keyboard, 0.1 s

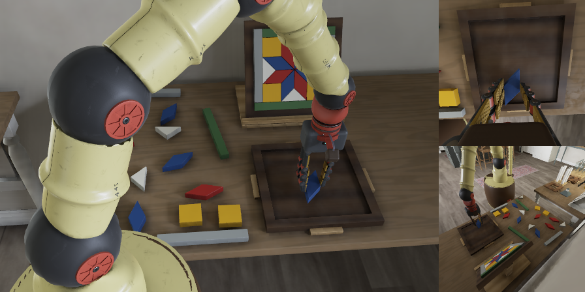R 234 795 702, 0 100 0, 100 0 7, 38. Base. Camera 870, 0 70 72, 100 0 0

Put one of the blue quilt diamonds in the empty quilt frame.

> x7
